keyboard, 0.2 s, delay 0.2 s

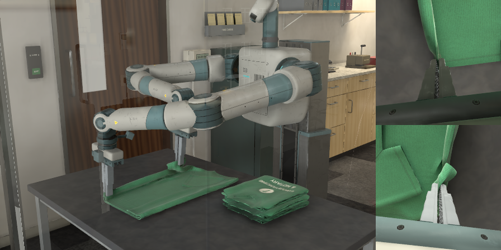R -43 542 1641, -7 99 9, -70 -11 70, 5. L -288 576 1422, -6 100 6, 66 9 -74, 4. Base. Camera 610, 0 23 97, 100 2 0

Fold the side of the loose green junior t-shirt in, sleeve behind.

R> d7 s9 i1 e3 j1 z2 L> d3 s4 i1 j1 x4
